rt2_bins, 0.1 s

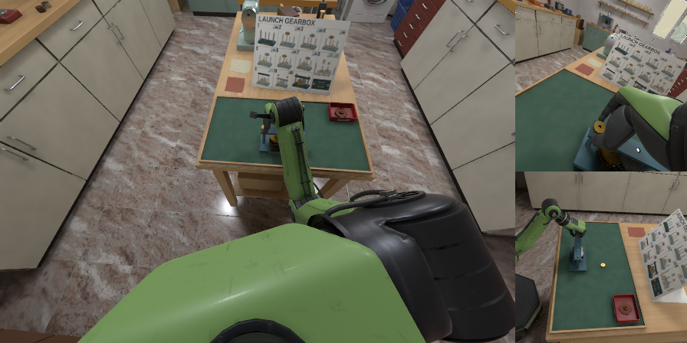R 536 -173 125, 10 19 -98, 93 -36 2, 15, tips 15 26 124, 15 69 126, 7 44 67, -10 42 58. Base. Camera 111 -18 639, 43 -13 -89, -29 -96 0

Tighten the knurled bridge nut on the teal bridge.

0 128 129 128 104 132 162 211 128 127 128 128 128 128 128 128 130 128 128 130 128 128 128
